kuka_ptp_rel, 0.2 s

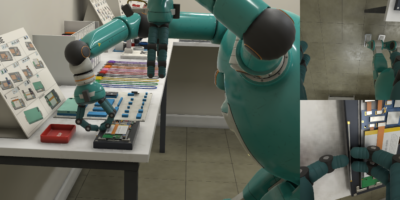R joints 129 16 -97 53 -57 84 59, 506 102 781, -27 -1 -96, -96 0 27, 2, tips 0 -11 130, 12 9 131, -12 9 131. L joints 133 117 -64 122 -55 115 -47, 321 382 1038, 0 0 -100, 0 -100 0, 126, tips 0 75 145, 12 -74 147, -12 -74 147. Torso joints 338. Base. Camera 250 1468 1251, 8 -96 -26, -100 -9 2

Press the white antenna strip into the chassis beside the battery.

R: PTP_REL {A1 -0.07, A2 -0.03, A3 -0.03, A4 0.05, A5 -0.04, A6 -0.10, A7 0.04}
R: GRIP(2.8)
